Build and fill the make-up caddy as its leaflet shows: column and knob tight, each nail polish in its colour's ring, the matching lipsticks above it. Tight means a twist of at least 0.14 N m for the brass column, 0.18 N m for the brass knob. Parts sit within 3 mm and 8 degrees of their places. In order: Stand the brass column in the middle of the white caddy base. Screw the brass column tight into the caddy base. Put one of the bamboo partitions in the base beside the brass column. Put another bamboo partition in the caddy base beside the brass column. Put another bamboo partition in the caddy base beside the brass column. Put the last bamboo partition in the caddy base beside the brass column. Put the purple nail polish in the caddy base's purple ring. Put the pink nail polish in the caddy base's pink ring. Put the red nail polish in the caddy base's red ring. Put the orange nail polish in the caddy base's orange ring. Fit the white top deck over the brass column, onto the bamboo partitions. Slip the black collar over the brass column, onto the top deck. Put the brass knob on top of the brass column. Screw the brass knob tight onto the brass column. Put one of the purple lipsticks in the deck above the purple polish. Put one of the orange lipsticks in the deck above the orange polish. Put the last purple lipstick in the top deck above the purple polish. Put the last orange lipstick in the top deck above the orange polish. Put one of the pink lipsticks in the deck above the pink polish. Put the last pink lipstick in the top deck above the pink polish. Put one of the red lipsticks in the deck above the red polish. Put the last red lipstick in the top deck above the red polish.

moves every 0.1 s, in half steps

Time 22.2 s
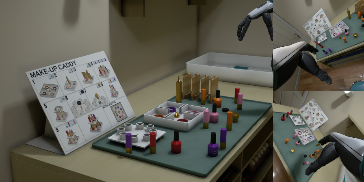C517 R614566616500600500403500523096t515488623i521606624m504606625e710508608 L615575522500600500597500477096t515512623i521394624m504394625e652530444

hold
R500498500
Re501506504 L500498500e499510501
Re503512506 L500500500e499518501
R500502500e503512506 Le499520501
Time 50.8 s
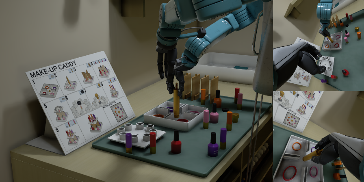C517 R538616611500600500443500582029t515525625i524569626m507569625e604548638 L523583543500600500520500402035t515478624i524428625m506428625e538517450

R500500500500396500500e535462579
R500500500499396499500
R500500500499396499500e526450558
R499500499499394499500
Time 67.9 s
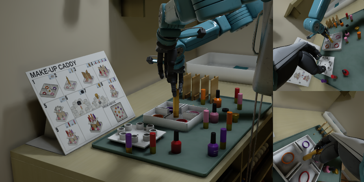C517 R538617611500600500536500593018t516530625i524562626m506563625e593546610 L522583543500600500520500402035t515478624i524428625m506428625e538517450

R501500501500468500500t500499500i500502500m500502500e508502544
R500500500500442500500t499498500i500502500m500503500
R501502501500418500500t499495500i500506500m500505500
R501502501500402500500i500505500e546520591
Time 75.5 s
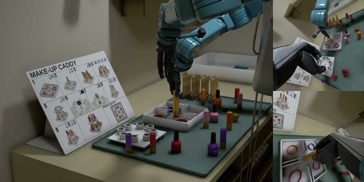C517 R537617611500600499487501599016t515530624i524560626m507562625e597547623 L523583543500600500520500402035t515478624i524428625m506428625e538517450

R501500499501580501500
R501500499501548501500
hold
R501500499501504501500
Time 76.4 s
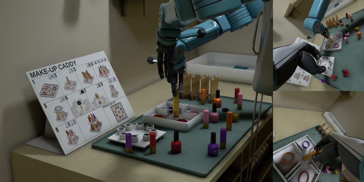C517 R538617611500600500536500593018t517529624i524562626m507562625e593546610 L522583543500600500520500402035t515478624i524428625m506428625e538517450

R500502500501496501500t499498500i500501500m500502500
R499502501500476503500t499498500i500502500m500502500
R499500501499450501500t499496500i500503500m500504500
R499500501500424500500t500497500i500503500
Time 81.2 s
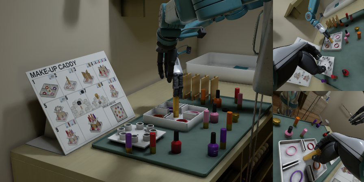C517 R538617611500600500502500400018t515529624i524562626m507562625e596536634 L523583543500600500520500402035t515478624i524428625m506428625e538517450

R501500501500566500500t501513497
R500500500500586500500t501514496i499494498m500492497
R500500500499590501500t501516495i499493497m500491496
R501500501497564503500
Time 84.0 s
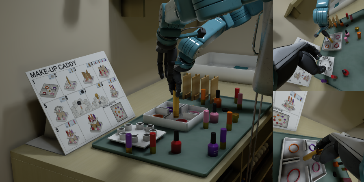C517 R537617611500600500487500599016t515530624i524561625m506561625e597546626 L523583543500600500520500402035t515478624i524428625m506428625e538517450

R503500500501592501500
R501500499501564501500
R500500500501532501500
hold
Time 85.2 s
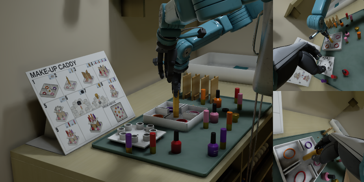C517 R538617610500600500506500600022t517528624i524565625m506564626e595547618 L523583543500600500520500402035t515478624i524428625m506428625e538517450

R501502501499404501500i500503500e546518591
R500500500499398501500t499498500m500504500
R499498499499396501500
R499500499500396500500i500501500
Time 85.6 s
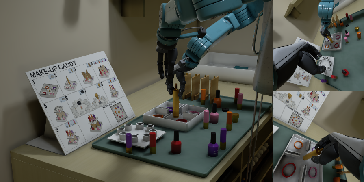C517 R538617611500600500435500576028t516525624i524567625m506568626e604548637 L523583543500600500520500402035t515478624i524428625m506428625e538517450

R499500501500396500500
R499500501500394500500e534458572
R500500500497394500500
R499500499497396500500e511440544
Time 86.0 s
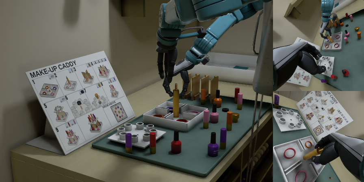C517 R538617610500600501400500508028t516525624i524568625m506569626e611540652 L523583543500600500520500402035t515478624i524428625m506428625e538517450

R497498500497402500500e486422524
R496496501497434500500
R494496503499468501500
R497498500500482500500
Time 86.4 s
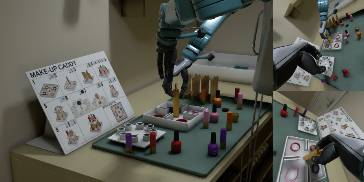C517 R538617610500600501406500466028t516525624i524568625m506569626e609528655 L523583543500600500520500402035t515478624i524428625m506428625e538517450

R499498501500486500500
R499500501499486499500
R499500499499486499500
R499500499500486500500
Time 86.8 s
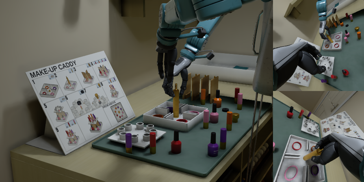C517 R538617610500600500411500455028t516525624i524568625m506569626e605523653 L523583543500600500520500402035t515478624i524428625m506428625e538517450

R500500500500484500500
R499498501500486500500
R496498501500488503500e470464471
R497500500500486503500
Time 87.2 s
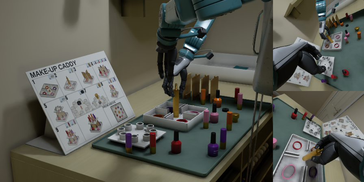C517 R537617611498600500416499446028t516525624i524568625m506569626e600516649 L523583543500600500520500402035t515478624i524428625m506428625e538517450

R501500499499484499500
R501498499499484499500e491488487
R500498500500478500500e500506500
R500502500501448499500e501526499
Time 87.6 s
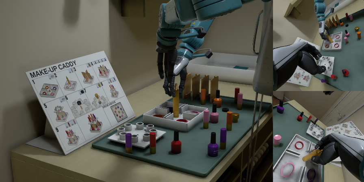C517 R537617610499600499426498432028t516525624i524568625m506569626e597514645 L523583543500600500520500402035t515478624i524428625m506428625e538517450

R500502500501414499500e499548490
R501502501501400499500e498568477
R501502501501402499500e489582453
R503500503501418499500e484576436
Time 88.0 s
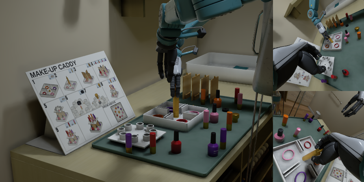C517 R537617611499600500488500401028t516525624i524568625m506569626e596528640 L523583543500600500520500402035t515478624i524428625m506428625e538517450

R503502503501436499500
R503502500500462500500
R502500496500484500500
hold
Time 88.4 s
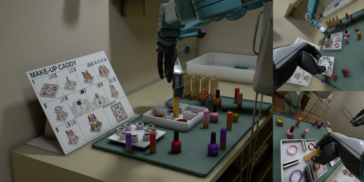C517 R538617611500600500511500401028t516525624i524568625m506569626e593537628 L523583543500600500520500402035t515478624i524428625m506428625e538517450

hold
Rt499502500i499499500m500498500
Rt499505500i499495500m500494500e507504507
R499500499500502500500t500505500
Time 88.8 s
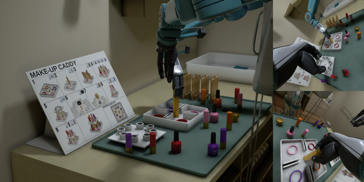C517 R538617611500600500511500401023t515528624i524565625m506565626e593537628 L523583543500600500520500402035t515478624i524428625m506428625e538517450

Rt500505500i500495500m500494500
Rt500499500i500495500m500494500
Rt500499500i500495500m500499499
R500500500500502500500t500504499i500499500m500498499
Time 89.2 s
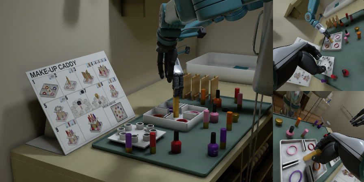C517 R538617610500600500510500401020t515527625i524561626m506562626e593537628 L523583543500600500520500402035t515478624i524428625m506428625e538517450

R500500503500506500500t501512497i500498499m500496498
R500500503501524501500t501517495i499496498m500493497
R500500500500544500500t501513497m500493497e534478578
R500500500499562501500
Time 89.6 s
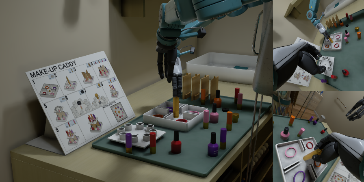C517 R538617611500600501487501401017t515530624i524561625m507562626e597534638 L523583543500600500520500402035t515478624i524428625m506428625e538517450

R499500501499584501500t502513496i499494498m499492497
R500498500499592501500t502515496
R500498500499566501500t502516496i499493498m499491497
R500498500499536501500
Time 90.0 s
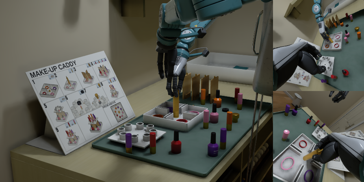C517 R538617611500600500438500421016t515531624i524561625m506562626e603525650 L523583543500600500520500402035t515478624i524428625m506428625e538517450

R500500500500520500500t502515495
R500500500500516500500t502511497i499495498m500493497
R500500500500516500500
R500500500500518500500
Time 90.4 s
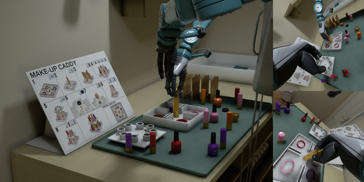C517 R538617611500600500428500430017t515530624i524562625m507562626e602521650 L523583543500600500520500402035t515478624i524428625m506428625e538517450

R500500500500518500500t501511497
R500500500500516500500
R500500500500516500500
R500500500500518500500
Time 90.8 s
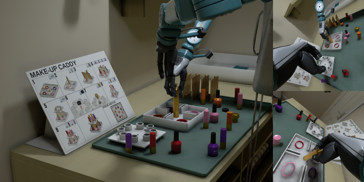C517 R538617611500600500420500440017t515530624i524562625m507562626e599517648 L523583543500600500520500402035t515478624i524428625m506428625e538517450

R500500500500518500500
R499498499499516501500
R499498499499516501500e492492491
R499498499500528500500e495492494
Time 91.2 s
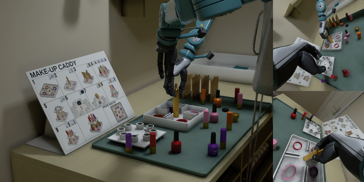C517 R538617610499600499413499452017t515530624i524561625m507562626e597513645 L523583543500600500520500402035t515478624i524428625m506428625e538517450

R500498500501550499500t502512497
R500500500501564499500t502514496m499493497e495496491
R499500501500574500500t502515495i499494498m499492496e504522504
R499500501499592501500t502516495e516556515
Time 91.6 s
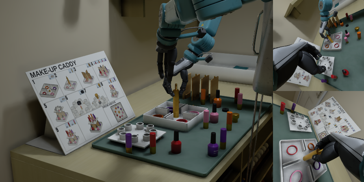C517 R537617610499600500400499500016t515530624i524561625m506562625e597514644 L523583543500600500520500402035t515478624i524428625m506428625e538517450

R499500499499608501500m500492497e522596509
R500498500500616500500e522618491
R500498503500618500500e506608459
R500500503500618500500
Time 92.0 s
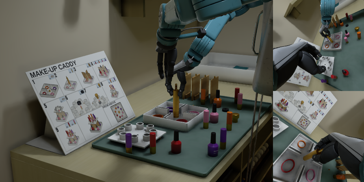C517 R538617611500600500427500568016t515531624i524561625m507562626e600535642 L523583543500600500520500402035t515478624i524428625m506428625e538517450

R499498501501618501500e479564410
R499498501501618501500e486570396
R501500501501612501500
R501500501501594501500
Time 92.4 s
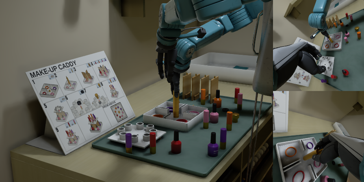C517 R537617611500600499513501599016t515531624i524561625m507562626e596548621 L523583543500600500520500402035t515478624i524428625m506428625e538517450

R503500500503568500500
R503500500503536500500
R503500500501512501500
Rt505515495i498493498m499491496
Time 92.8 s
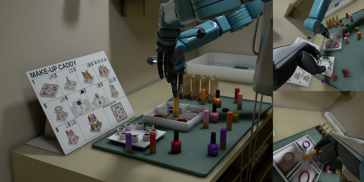C517 R538617611500600500536500593016t514531624i525561625m507562626e593547610 L522583543500600500520500402035t515478624i524428625m506428625e538517450

R501500501500500500500
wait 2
Rt503511498i498495499m500494498
Rt501503499i499499499m500498499
Rt500499500i500501500m500501500
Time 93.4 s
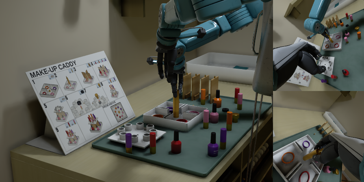C517 R538617611500600500536500593017t514530624i524561625m506562626e593547610 L522583543500600500520500402035t515478624i524428625m506428625e538517450

R501500501500498500500t500499500i500501500m500502500
Rt500499500i500501500m500502500
R499500501501494501500t500498500i500502500m500503500
R499500501501476501500t500497500i500504500m500504500
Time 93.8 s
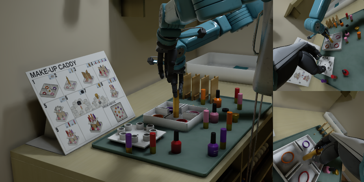C517 R538617611500600500534500594021t514528624i525564625m506564625e594547611 L523583543500600500520500402035t515478624i524428625m506428625e538517450

R499500501500456500500
R500500500500440500500m500503500
R500500500500430500500
R500500500500436500500t501500500i499501500
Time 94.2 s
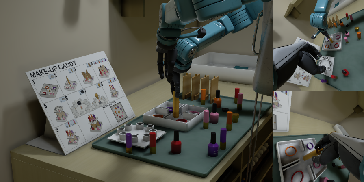C517 R538617611500600501493499600027t514525624i525567625m506568625e598549624 L523583543500600500520500402035t515478624i524428625m506428625e538517450

R500500500499452499500e522506545
R500500500499474499500
hold
hold
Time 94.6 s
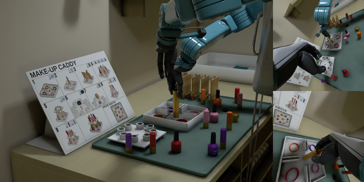C517 R538617611500600501470500595028t515526624i524568625m506569626e601550630 L523583543500600500520500402035t515478624i524428625m506428625e538517450

hold
hold
hold
R501500501
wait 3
Rt500505500i500495500m500495500
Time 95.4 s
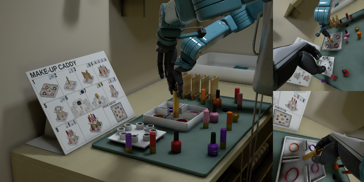C517 R538617611500600500471500596028t515526624i524568625m506569626e601550630 L523583543500600500520500402035t515478624i524428625m506428625e538517450

R500502500499502501500
Rt500505500m500494500
Rt500499500i500495500m500494500
Rt500499500i499500500m500494500
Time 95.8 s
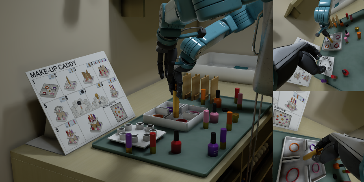C517 R538617611500600500471500596020t515529625i524564625m506563626e601550630 L523583543500600500520500402035t515478624i524428625m506428625e538517450

Rt500501500i500499500m500499500
R500500500500502500500t501513497i499495499m500496498
Rt502522493i499491497m499493496
Rt502522493i499490497m499491496
R500500500500504500500t502521493i498489496m499490495
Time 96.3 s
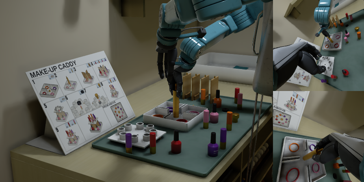C517 R538617611500600500472500596016t515531624i524562625m506561625e601550630 L523583543500600500520500402035t515478624i524428625m506428625e538517450

R500500500500516500500t502521493
R500500500500528500500
R500500500500540500500t503522493
R500498500500550500500
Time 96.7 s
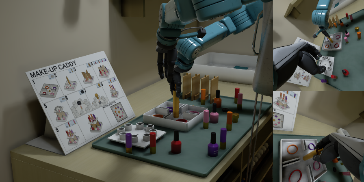C517 R538617611499600500487500599015t513531624i524562625m506560625e599551625 L523583543500600500520500402035t515478624i524428625m506428625e538517450

R501498501501554499500t507525491i498488496m500489495
R501500501501552499500t509527490i498487496m500487494
R503500500500544500500t510528489m499486494
R503498500500534500500t512528489
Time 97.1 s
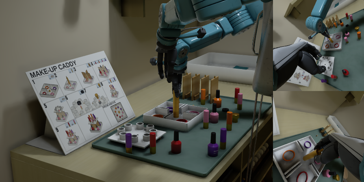C517 R538617611500600500528500596014t509531624i525560625m507561625e595550613 L522583543500600500520500402035t515478624i524428625m506428625e538517450

R503498500500518500500i497488495
hold
R501500501500502500500t514528489i496487495
hold
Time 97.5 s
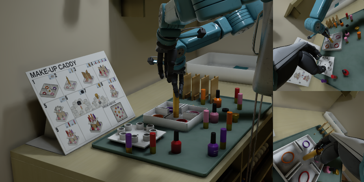C517 R538617611500600500535500594012t509532623i525560625m505559625e595549610 L522583543500600500520500402035t515478624i524428625m506428625e538517450

hold
Rt511521493i497489496m500491496
Rt504507499i499496499m500497499
R500498500500500500500t500499500i501500500m500501500
Rt500499500i500501500m500502500
R500500500500498500500t500499500i500502500m500502500
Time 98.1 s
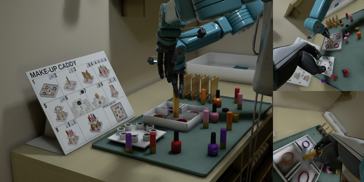C517 R538617611500600500535500594016t509530624i525562626m505560625e595549610 L523583543500600500520500402035t515478624i524428625m506428625e538517450

R497500500t501498500i500502500m500502500
Rt502495500i500506500m500506500
R499500499500496500500t505495500m501506500
R500500500500478500500t505497500i499504500m501505500e507502529
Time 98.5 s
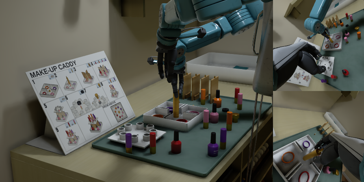C517 R538617611500600500534500594025t511526624i525567626m505565625e595549610 L523583543500600500520500402035t515478624i524428625m506428625e538517450

R500500500500458500500m501503500
R500500500500440500500
R500500500500430500500m501501500
R500500500500436500500t501500500
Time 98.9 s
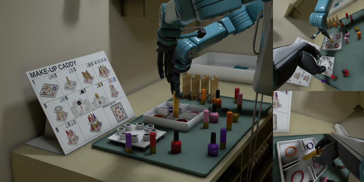C517 R538617611500600500493500600029t514525624i524568626m506568625e599551623 L523583543500600500520500402035t515478624i524428625m506428625e538517450

R500500500500452500500
R500500500500474500500
hold
hold
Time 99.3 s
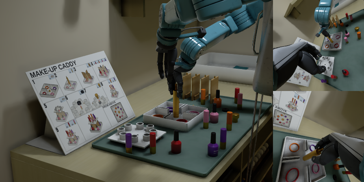C517 R538617611500600501470499595029t515525624i524568626m507568625e601550629 L523583543500600500520500402035t515478624i524428625m506428625e538517450

Rt500502500i500497500m500498500
R500500500497502500500t500504500i500494500m500496500
Re496494501
R500500500500502500500t500503500i500494499m500495500
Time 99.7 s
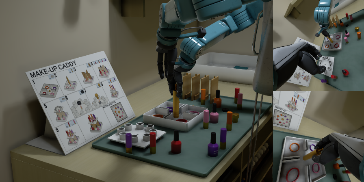C517 R538617611500600500471500596021t515528624i524563626m507565625e601550630 L523583543500600500520500402035t515478624i524428625m506428625e538517450

Rt500503500i500494499m500495500
Rt500498500i500499500
Rt501503499i499498499m500499499
R499500499500502500500t502515496i498493498m499494497
Rt502520494i498490497m499491496
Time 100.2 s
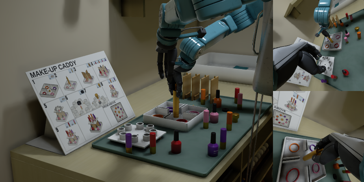C517 R538617611500600500472500596018t515529624i524562625m506562625e601550629 L523583543500600500520500402035t515478624i524428625m506428625e538517450

R500500500500504500500
R500500500500514500500i498489496m500491496
R500500500500528500500t502518495
R500500500500542500500
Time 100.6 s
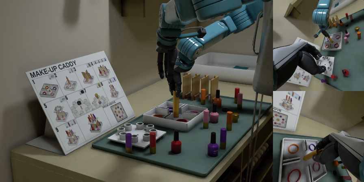C517 R537617611500600500483500599016t513530624i524560625m506562625e600550626 L523583543500600500520500402035t515478624i524428625m506428625e538517450

R500500500500550500500i499491497
R501500499500554500500t506519494i498491497m499490496
R501500499500552500500t508522493i498490497m499487495
R504500499500544500500t510524491i497489496m499486494
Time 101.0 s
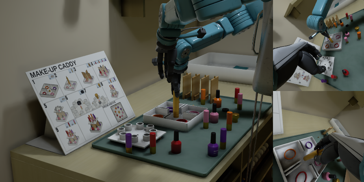C517 R537617611500600500520500598015t508531623i524559625m506563625e596550615 L522583543500600500520500402035t515478624i524428625m506428625e538517450

R504498499500534500500t512525490i497488495m499485493
R503500497500520500500
Rt514525490
hold
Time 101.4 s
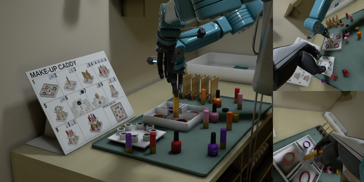C517 R537617611499600500535500594014t508532623i524559625m506562625e594548609 L522583543500600500520500402035t515478624i524428625m506428625e538517450

hold
hold
R503498500t508513497i498493498m500492497
R503496500t500499500i500499500m500499500
Ri500501500m500501500
